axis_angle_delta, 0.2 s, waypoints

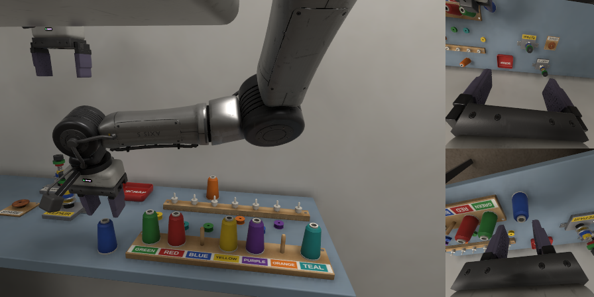R 294 148 103, 26 2 -97, -8 100 0, 45. L 405 303 368, 0 0 -100, 0 100 0, 94. Base. Camera -161 -187 378, 94 19 -27, 20 -98 2

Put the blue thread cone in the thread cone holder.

right position: -0.1 0.4 -0.8; rotation: 0.17 -0.20 0.97 0.2
left position: 0.0 -0.1 0.0
base: 0.1 0.0 0.0
